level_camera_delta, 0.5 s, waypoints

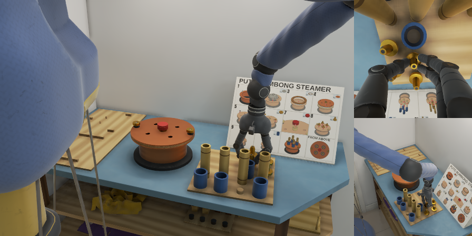R 277 646 1110, 0 100 -1, -91 0 42, 18, tips 0 -19 176, 15 21 177, -15 23 178. Base. Camera 696, 0 40 92, 100 0 0

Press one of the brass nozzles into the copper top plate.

R500488500500500500482t500518492i500485495m500480493 B500500500
